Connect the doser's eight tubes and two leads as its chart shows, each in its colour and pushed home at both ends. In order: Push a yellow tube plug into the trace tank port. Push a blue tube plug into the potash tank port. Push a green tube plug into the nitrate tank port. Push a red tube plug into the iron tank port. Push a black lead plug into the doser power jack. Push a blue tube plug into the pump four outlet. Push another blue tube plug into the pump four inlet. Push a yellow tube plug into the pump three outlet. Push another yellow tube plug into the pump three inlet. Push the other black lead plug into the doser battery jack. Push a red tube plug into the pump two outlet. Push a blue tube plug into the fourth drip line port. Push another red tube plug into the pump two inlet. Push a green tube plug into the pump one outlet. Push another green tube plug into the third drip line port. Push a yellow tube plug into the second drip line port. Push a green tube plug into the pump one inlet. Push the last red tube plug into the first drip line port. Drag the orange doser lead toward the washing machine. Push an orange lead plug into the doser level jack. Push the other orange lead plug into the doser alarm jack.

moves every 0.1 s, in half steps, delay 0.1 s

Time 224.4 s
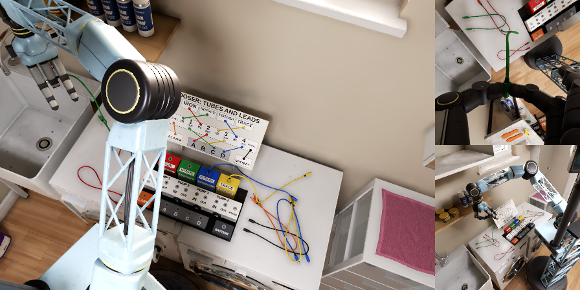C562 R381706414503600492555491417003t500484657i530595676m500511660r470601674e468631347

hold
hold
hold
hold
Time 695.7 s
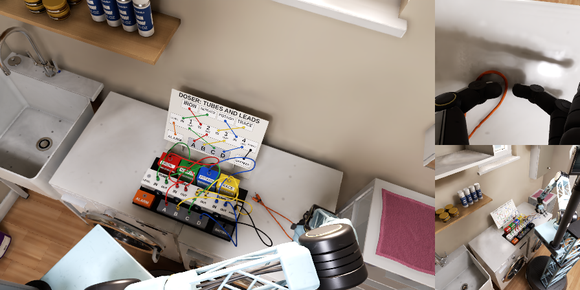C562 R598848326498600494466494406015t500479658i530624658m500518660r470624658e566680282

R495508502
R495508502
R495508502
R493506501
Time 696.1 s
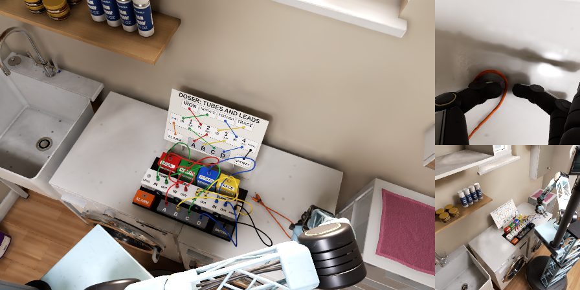C562 R597850326498600494466494406015t500479658i530624658m500518660r470624658e566681283

R493508501
R493510501
R500498500
hold
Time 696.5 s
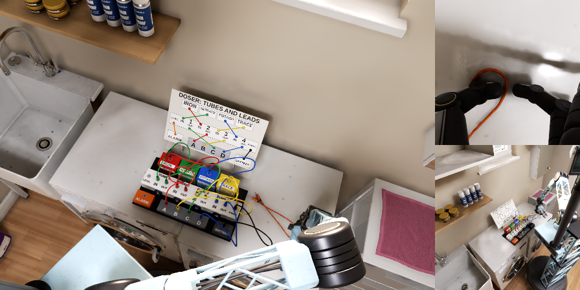C562 R596851327498600494466494406014t500480657i530624658m500518660r470624658e566681283

hold
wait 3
Rt500502500i500501499m500498500
Rt500505500m500495500
hold
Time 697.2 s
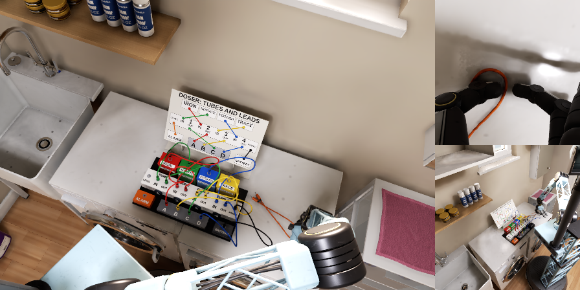C562 R596850327498600494466494406014t500480658i530624658m500518660r470624658e566681283

Rt500504500m500495500
Rt500504500m500495500
Rt500504500m500495500
Rt500504500m500495500
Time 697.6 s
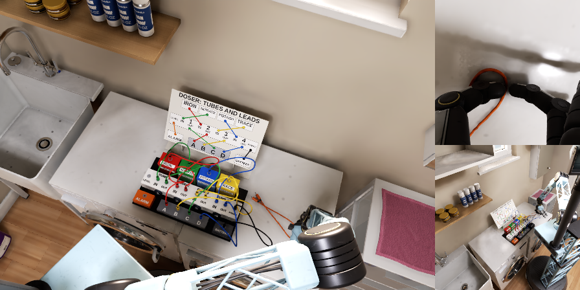C562 R596850327498600494466494406003t500485658i530623659m500512660r470624658e566681283

R500500500t500504500
Rt500504500m500496500
Rt500505500m500494500
Rt500502499
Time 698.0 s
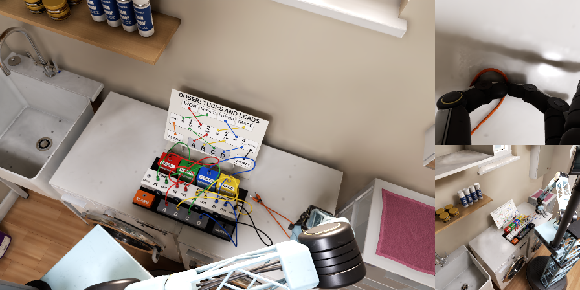C562 R596850327498600494466494406000t500488659i530623659m500508661r470624658e566681283

R500502500t500503497i500501499m500494496r500500499
Rt500507495i500498502m500490493r500497503
R500500500t500510494i500494505m500486491r500493506
R500494500i500491507r500492506
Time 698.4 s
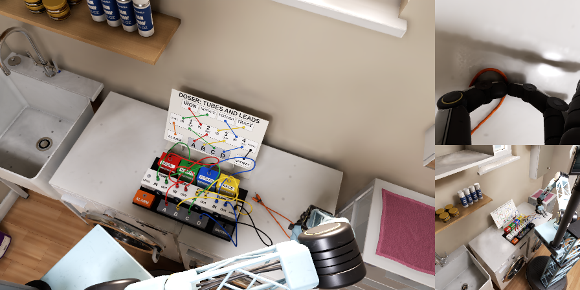C562 R596850327498600494466494406000t500488659i530621660m500508661r470620661e566681283

R500490500i500491507r500491507
R500488500i500494504r500493505
Ri500497502r500493504
Rr500496502
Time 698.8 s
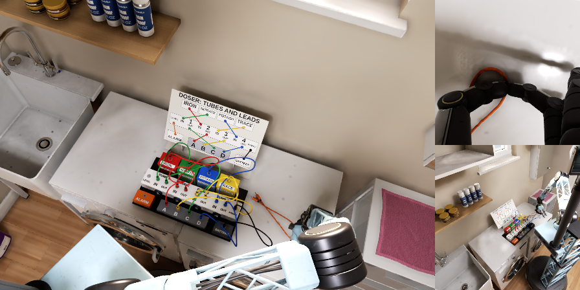C562 R596848327498600494466494406000t500489659i530610669m500508661r470612668e566680283

Rr500495503
Ri500502499r500493504
R505498498500496500500r500493504
R521494496499484502500
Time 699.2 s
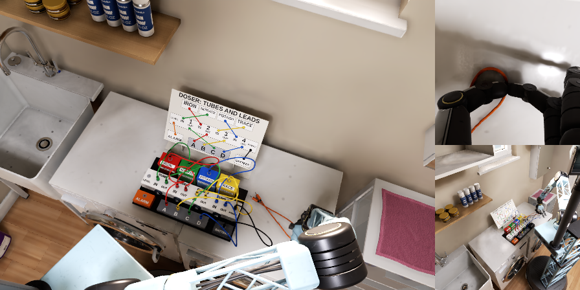C562 R596848327498600494467494406000t500489659i530607671m500508661r470603673e566680282

R540492495499472502500r500496502
R555490496500460500500
R560490508500454500500r500497501
R557490525498450499500
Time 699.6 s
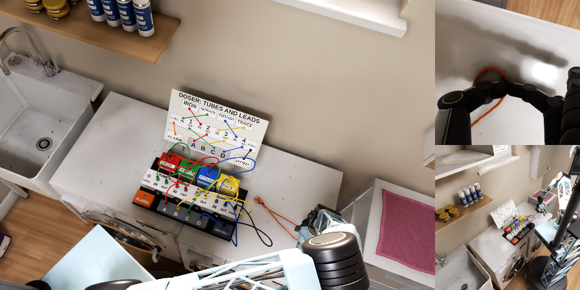C562 R604847326498600493485493401000t500489659i530608670m500508661r470599675e568682277

R549496543498450499500r500498501e507534508
R543498554498450499500r500498501e503534523
R538498560498450499500
R534498562498450499500
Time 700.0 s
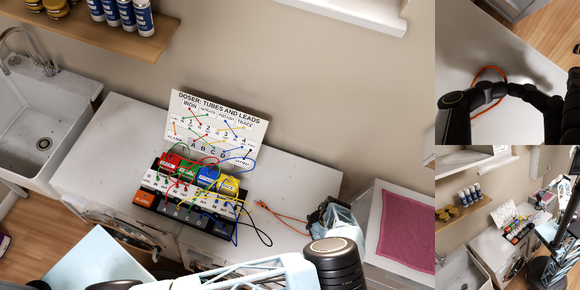C562 R615845334501600492521492403000t500489659i530608670m500508661r470596676e570690277

R530500565501450498500
R525502566501450498500
R520502566501450498500
R514500570501450498500
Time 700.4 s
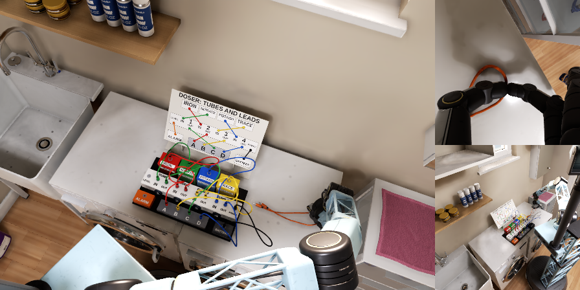C562 R621845347504600492555491417000t500489659i530608670m500508661r470595676e570698282

R511502570501450498500
R510502569501450498500
R510504569500454500500e491536541
R508506568500460500500e488536542
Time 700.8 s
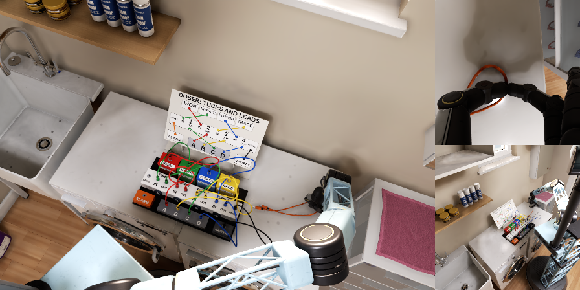C562 R624845361507600494581491443000t500489659i530608670m500508661r470595676e569706289

R505512565501470498500e487536543
R503514552501484498500
R503510540
R501506519
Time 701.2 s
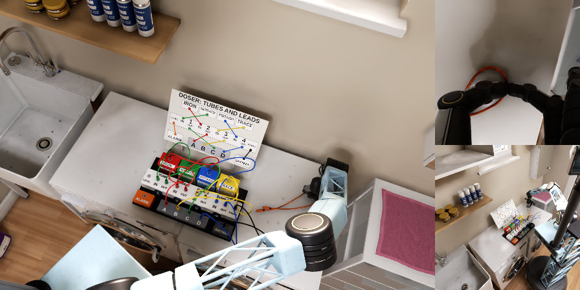C562 R626847375508600496592491462000t500489659i530608670m500508661r470595676e567714298

hold
hold
hold
hold
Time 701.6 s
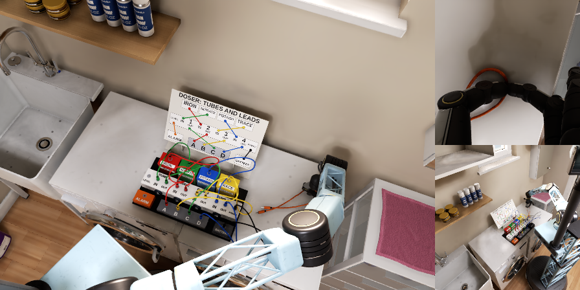C562 R626848377508600496592491462000t500489659i530608670m500508661r470595676e566716300

hold
R493482496500498500500
R483462493502496501500
R475444488502494501500
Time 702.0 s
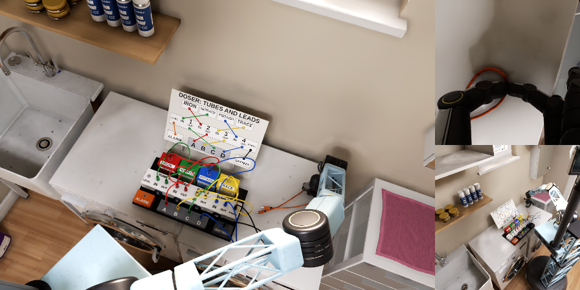C562 R625847377508600496592491463000t500489659i530608670m500508661r470595676e566715299

R469434483501494503500
R465422481501492503500
R459410479500490504500
R452396476500490504500
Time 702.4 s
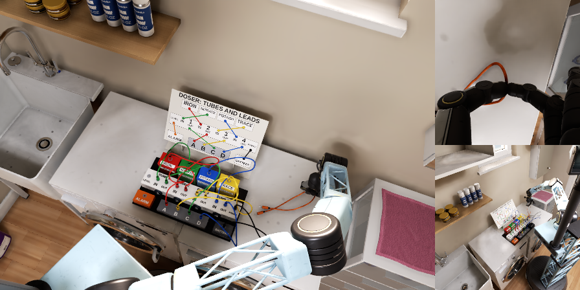C562 R619834374508600498594492467000t500489659i530608670m500508661r470595676e568699292

R447388475500488504500e487394454
R442384472500488504500
R439382470499488506500
R437380469499488506500
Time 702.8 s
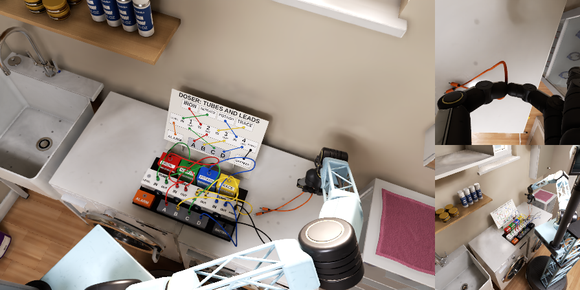C562 R608811368507600499597493475000t500489659i530608670m500508661r470595676e565677282

R437382469501488507500
R438380472501488507500
R442380472499488506500e460414448
R449378476499488506500e457418453
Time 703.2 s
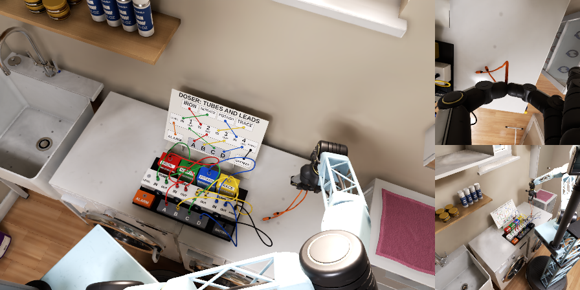C562 R595787362505600500598495483000t500489659i530608670m500508661r470595676e559657270

R457378478499488506500e457428453
R465384481499488506500e461440455
R473394483500490504500e464450462
R482408488500490504500e469460469
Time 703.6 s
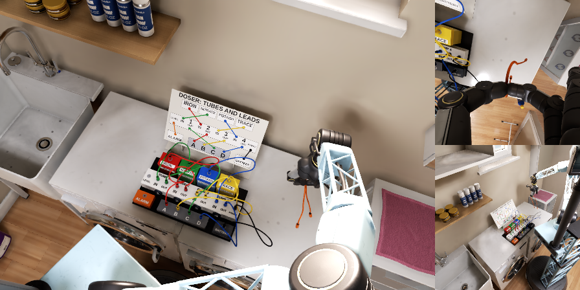C562 R585762357503600500600497492000t500489659i530608670m500508661r470595676e549640260

R484420491500492504500
R488434493500494504500
R490450492498496503500
R493472496
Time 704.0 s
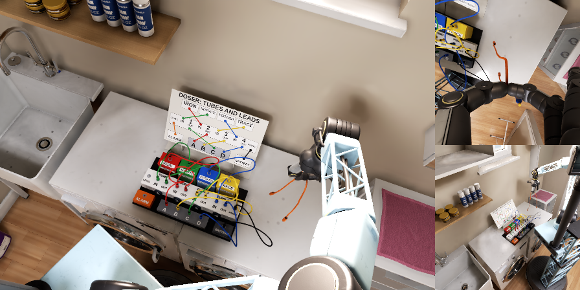C562 R582745354501600501600499498000t500489659i530608670m500508661r470595676e543632254

R498490499499498502500
hold
hold
hold
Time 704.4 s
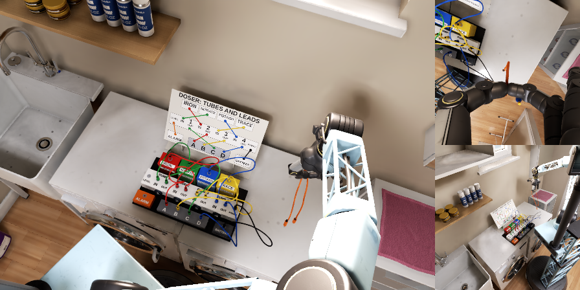C562 R581741354500600500600500499000t500489659i530608670m500508661r470595676e542631253

hold
hold
hold
hold
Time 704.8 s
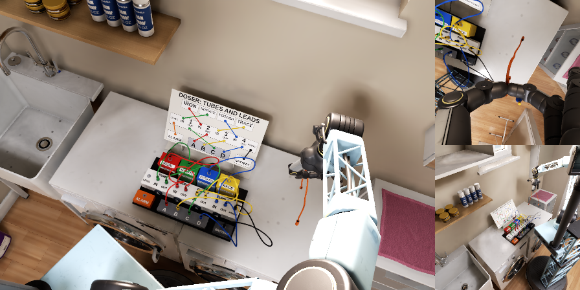C562 R581741354500600500600500499000t500489659i530608670m500508661r470595676e542631253

hold
hold
hold
hold
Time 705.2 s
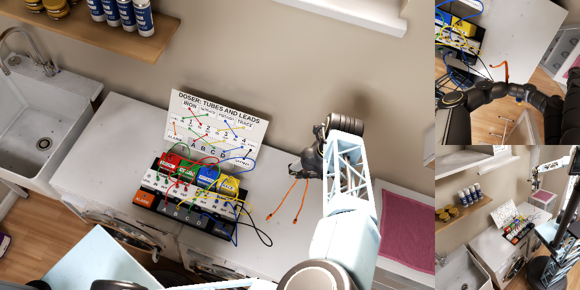C562 R581741354500600500600500499000t500489659i530608670m500508661r470595676e542631253

hold
hold
hold
hold
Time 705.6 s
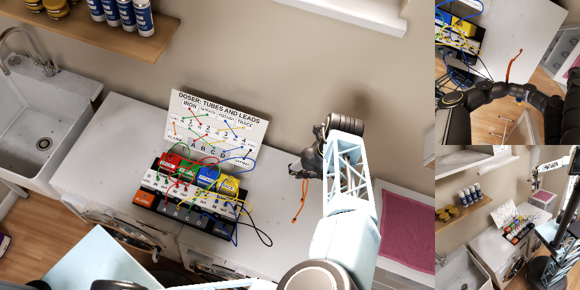C562 R581741354500600500600500499000t500489659i530608670m500508661r470595676e542631253

hold
hold
hold
hold
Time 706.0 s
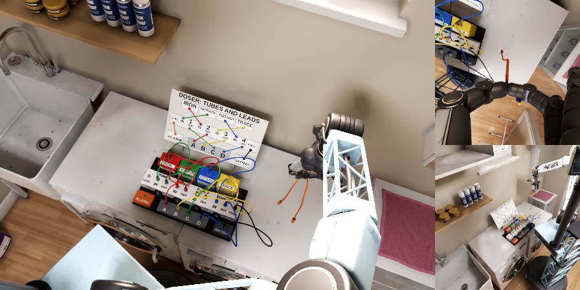C562 R581741354500600500600500499000t500489659i530608670m500508661r470595676e542631253

hold
hold
hold
hold
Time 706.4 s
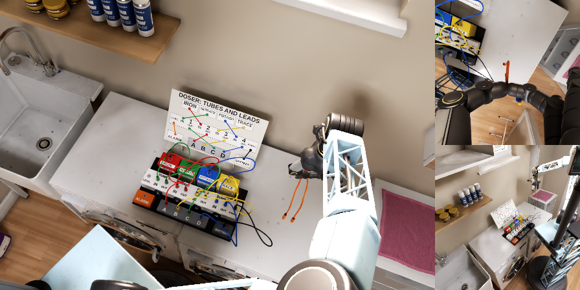C562 R581741354500600500600500499000t500489659i530608670m500508661r470595676e542631253

hold
hold
hold
hold
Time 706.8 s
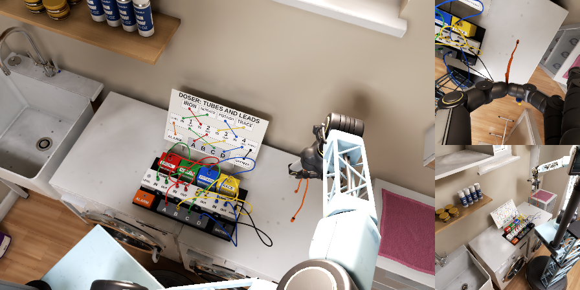C562 R581741354500600500600500499000t500489659i530608670m500508661r470595676e542631253

hold
hold
hold
hold
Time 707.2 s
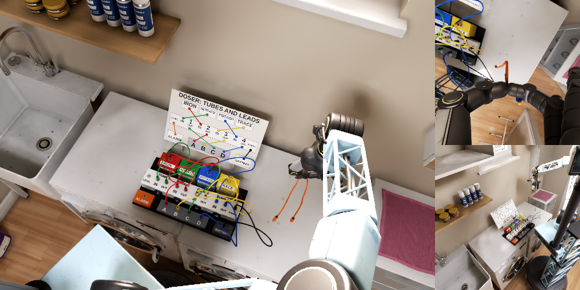C562 R581741354500600500600500499000t500489659i530608670m500508661r470595676e542631253

hold
hold
hold
hold
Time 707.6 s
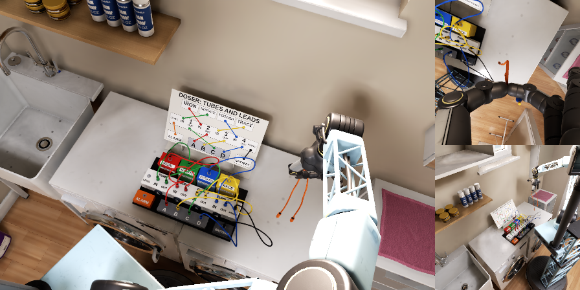C562 R581741354500600500600500499000t500489659i530608670m500508661r470595676e542631253

hold
hold
hold
hold
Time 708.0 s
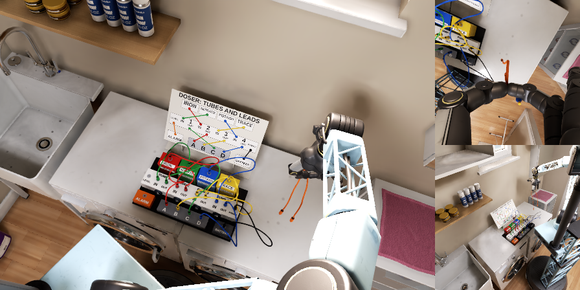C562 R581741354500600500600500499000t500489659i530608670m500508661r470595676e542631253

hold
hold
hold
hold
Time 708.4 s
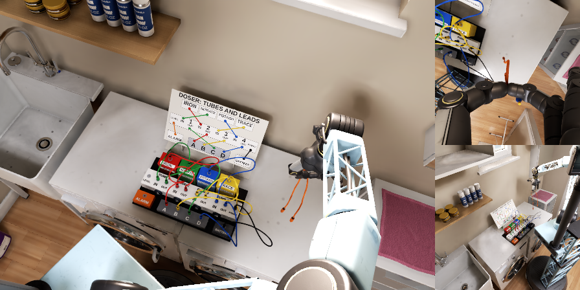C562 R581741354500600500600500499000t500489659i530608670m500508661r470595676e542631253

hold
hold
hold
hold
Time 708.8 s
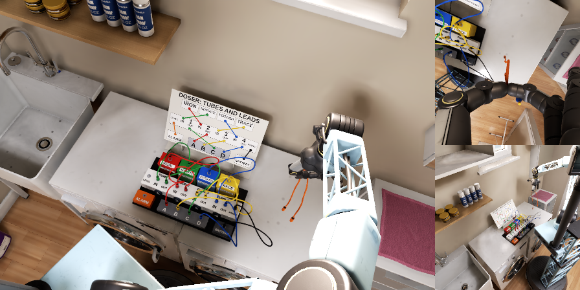C562 R581741354500600500600500499000t500489659i530608670m500508661r470595676e542631253

hold
hold
hold
hold
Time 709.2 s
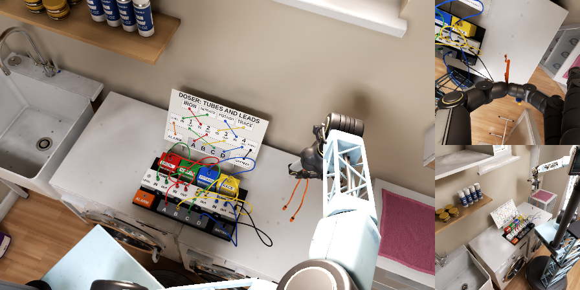C562 R581741354500600500600500499000t500489659i530608670m500508661r470595676e542631253

hold
hold
hold
hold
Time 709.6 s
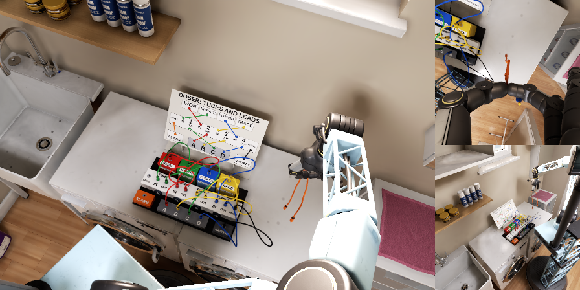C562 R581741354500600500600500499000t500489659i530608670m500508661r470595676e542631253

hold
hold
hold
hold
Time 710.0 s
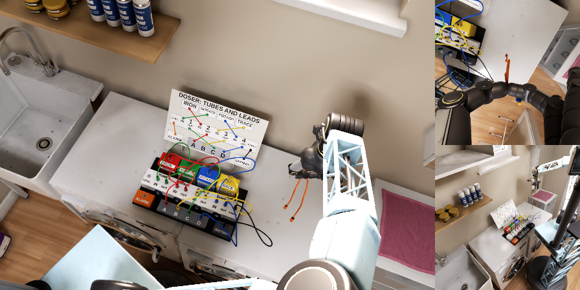C562 R581741354500600500600500499000t500489659i530608670m500508661r470595676e542631253

hold
hold
R498476499
R497450496
R496428495
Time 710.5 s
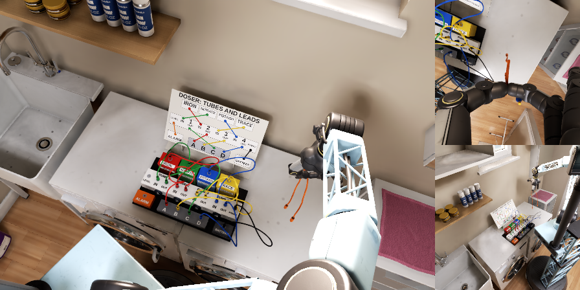C562 R581740354500600500600500499000t500489659i530608670m500508661r470595676e542631253

R494420494
R486410497500494500500
R474402497500488500500e459462487
R442408497499484502500e449456488
